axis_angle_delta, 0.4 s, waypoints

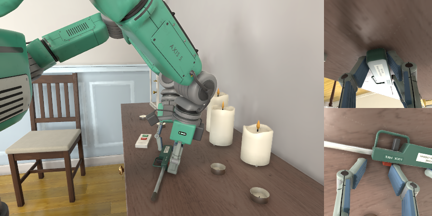R 511 21 17, -19 14 -97, 26 96 9, 38. L 504 120 17, -11 -41 -91, 97 -25 0, 30. Camera 443 -491 298, 7 97 -25, 100 -7 0

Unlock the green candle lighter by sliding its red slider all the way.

right position: 0.0 0.1 0.4; rotation: 0.65 0.29 -0.70 0.7; gripper: 3.7
left position: 0.0 0.1 0.0; rotation: 0.43 0.02 0.90 0.1; gripper: 1.8
